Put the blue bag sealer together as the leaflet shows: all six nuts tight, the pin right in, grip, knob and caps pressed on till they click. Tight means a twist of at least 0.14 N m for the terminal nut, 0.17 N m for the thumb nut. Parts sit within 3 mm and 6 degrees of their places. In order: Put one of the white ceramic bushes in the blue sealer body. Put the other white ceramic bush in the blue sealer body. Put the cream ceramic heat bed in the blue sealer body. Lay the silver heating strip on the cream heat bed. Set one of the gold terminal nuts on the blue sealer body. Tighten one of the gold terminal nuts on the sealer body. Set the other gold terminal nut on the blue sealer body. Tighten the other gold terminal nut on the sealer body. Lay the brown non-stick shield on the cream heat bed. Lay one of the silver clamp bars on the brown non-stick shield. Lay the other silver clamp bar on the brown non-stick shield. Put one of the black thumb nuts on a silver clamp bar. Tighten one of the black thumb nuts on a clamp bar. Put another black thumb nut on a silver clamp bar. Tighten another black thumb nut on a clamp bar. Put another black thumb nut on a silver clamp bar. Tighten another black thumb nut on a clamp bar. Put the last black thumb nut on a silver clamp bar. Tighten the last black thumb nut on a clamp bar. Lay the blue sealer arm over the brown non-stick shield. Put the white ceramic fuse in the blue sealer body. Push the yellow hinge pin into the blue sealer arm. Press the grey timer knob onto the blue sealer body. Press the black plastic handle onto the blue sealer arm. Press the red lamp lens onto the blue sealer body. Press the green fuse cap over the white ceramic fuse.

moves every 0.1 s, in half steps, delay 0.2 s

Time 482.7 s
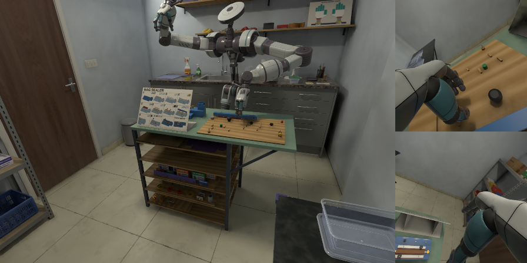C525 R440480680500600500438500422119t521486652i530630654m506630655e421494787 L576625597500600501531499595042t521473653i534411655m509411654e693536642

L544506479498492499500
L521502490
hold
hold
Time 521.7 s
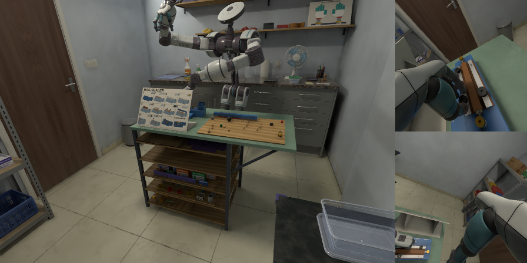C525 R440480680500600500438500422119t521486652i530630654m506630655e421494788 L470623654501600500599499485022t521463653i534420654m508422654e598531619

L500498500497428501500e496550509
L497498501497418501500
L496500503497406501500e455556523
L498502504496396500500
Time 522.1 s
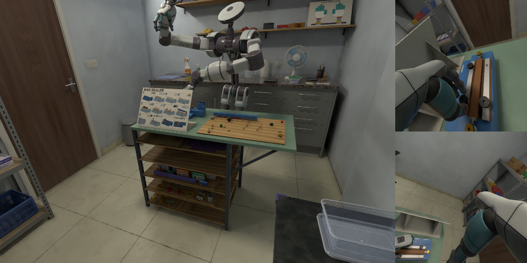C525 R440480680500600500438500422119t521486652i530630654m506630655e421494788 L470623654501600501594499533024t521464653i534420654m509420654e599539620

L498502504496390500500e414552540
L500504504496390498500
L497502501495402497500e408546551
L497504501495422496500
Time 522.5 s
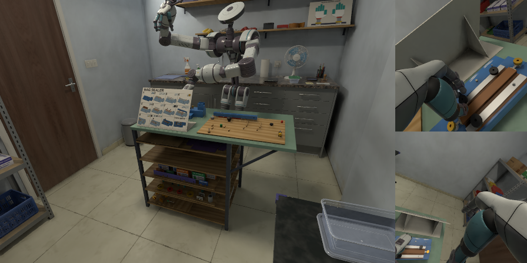C525 R440480680500600500438500422119t521486652i530630654m506630655e421494787 L470623654499600502545499589024t521464653i534420654m509420654e588551626

L499502502497456496500
L501502503497484496500
hold
hold
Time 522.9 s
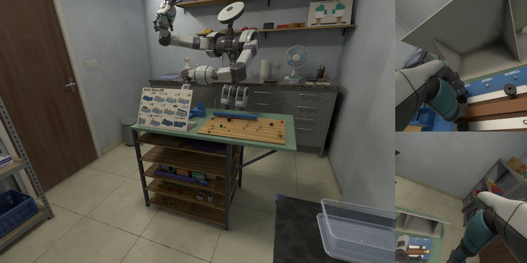C525 R440480680500600500438500422119t521486652i530630654m506630655e421494788 L469624654499600500500500600024t521464653i534420654m509420654e574559634

Lt500498500i500502500m500501500
Lt500496500i500505500m500504500
Lt500496500
Lt500496500i500505500m500504500
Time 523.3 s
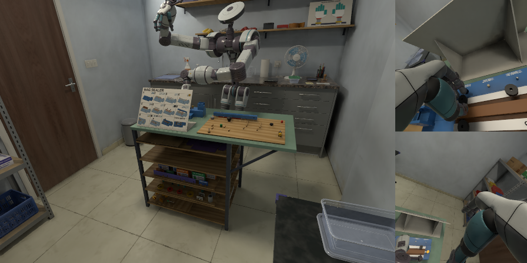C525 R440480680500600500438500422119t521486652i530630654m506630655e421494788 L469624654500600499499501600022t521463653i534421655m509421654e573559635

Lt500499500i499500500m500499500
Lt501496499i499503499m500501500
Lt501491497i499505498m500504498
Lt501489497i499507498m500505498
L500500500500504500500t500493498i499505499m500503499
L501502498500516500500t500493498i499506498m500504499
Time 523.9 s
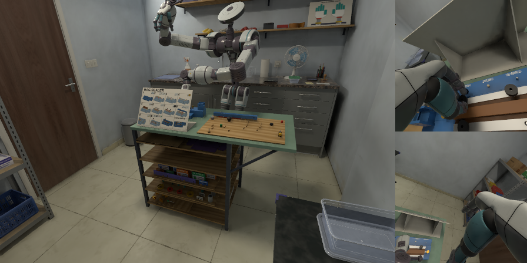C525 R440480680500600500438500422119t521486652i530630654m506630655e421494788 L469624654500600499500501600015t522459653i534424655m509423654e573559635

L501502498500532500500t501492498e526478479
L503500499503556499500t501491498
L503500499503576499500t501489497i499506498m499504498
L504500497502590501500t500491498i499505499e579456457
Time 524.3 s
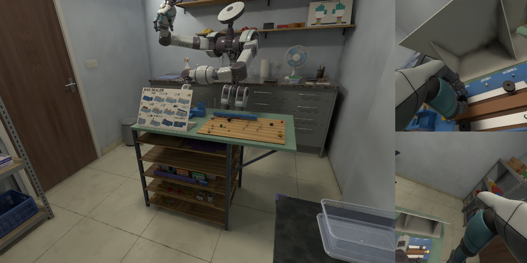C525 R440480680500600500438500422119t521486652i530630654m506630655e421494788 L469624654500600499512501599014t521459653i534425654m509424654e575557633

L504500497502600501500t499496499i499503500m500502500
L502500496502600501500t499497499m501501500e578452465
L502502496504592502500
L502502496504580502500e545454480
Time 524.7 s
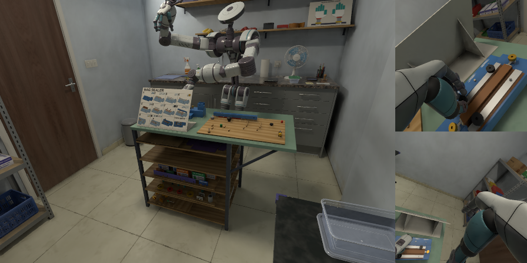C525 R440480680500600500438500422119t521486652i530630654m506630655e421494788 L470623654502600499568500573013t522459653i534425655m508425653e590548625

L502502496504570500500
L502502496504562500500
L502504496504556500500
L502502496503550499500
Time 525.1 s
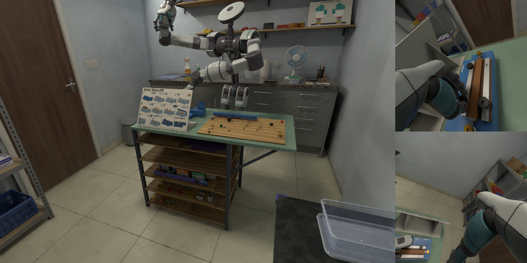C525 R440480680500600500438500422119t521486652i530630654m506630655e422494788 L470623654501600498598499521014t522459653i534425655m509425654e598538620

L501502498503548499500
L501504498503548499500
L501502498503548499500
L500502500503550499500
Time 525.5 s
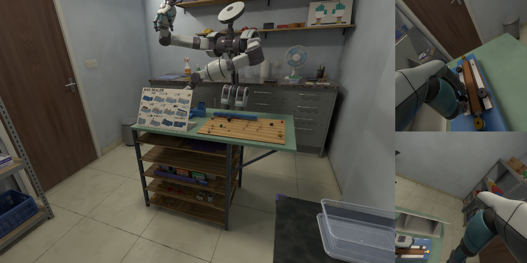C525 R440480680500600500438500422119t521486652i530630654m506630655e422494788 L470623654501600499598499482014t521459653i534425655m509424654e597530619

L500504500503552499500
L501504498503556499500i500503499
L501504498501558498500e474540512
L500504500500540500500
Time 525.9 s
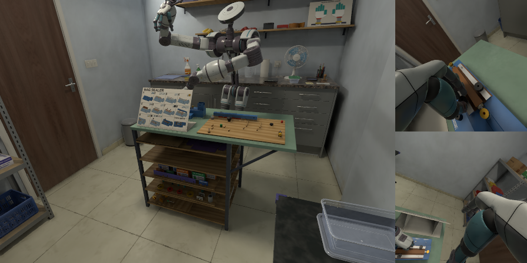C525 R440480680500600500438500422119t521486652i530630654m506630655e422494788 L470623654500600499585499448014t521459653i533425655m509425654e595533620

L500504500501516498500
hold
hold
L501502498500482500500i500502499
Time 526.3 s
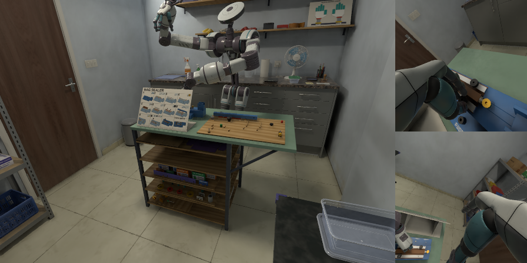C525 R440480680500600500438500422119t521486652i530630654m506630655e421494787 L470623654500600500567500426014t521459653i534426655m509425654e591539622

L500500500500464500500t500499500i500501500m500501500e520474492
L500500500500454500500t501500500i500499500m500499500e515448487
L500498500500448500500t501501500
L502498501500448500500i500499500m500499500e502434492
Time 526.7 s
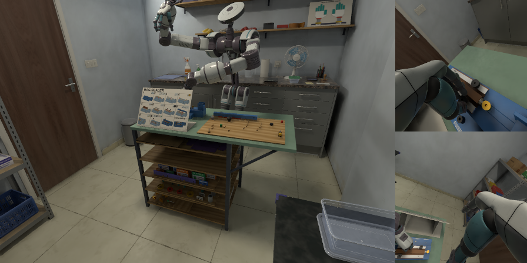C525 R440480680500600500438500422119t521486652i530630654m506630655e421494787 L470623654501600500576499435014t520459653i534426655m509424654e593536621

L500498500499454502500t500502500i500498500m500499500e491426496
L498498499499458502500t500503500i500497500m500498500
L502502501500458500500t500502500i500497500
L501500498500456500500t500502500i500496500m500498500
